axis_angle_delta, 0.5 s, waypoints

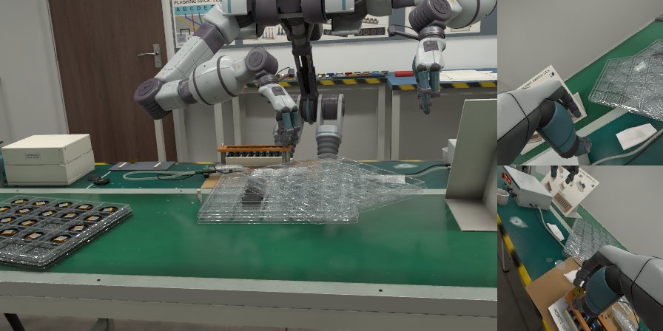R 499 81 88, 0 1 -100, 78 63 0, 19, tips 21 37 153, 34 77 155, 9 77 153. L 580 480 208, 1 0 -100, -98 -17 -1, 30, tips 22 -23 153, 22 -93 155, 9 -54 92. Base. Camera 1962 520 441, -90 -35 -27, -34 94 -6

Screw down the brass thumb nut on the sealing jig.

right position: 0.0 0.0 -0.1; rotation: -0.01 -0.01 1.00 40.4; gripper: 3.2; thumb: 0.0 -0.5 0.0; index: 0.0 0.8 0.0; middle: 0.0 0.6 0.1
left position: 0.0 0.0 0.0; gripper: 3.0; thumb: 0.0 0.0 0.0; index: 0.0 0.0 0.0; middle: 0.0 0.0 0.0
base: 0.0 0.0 0.0
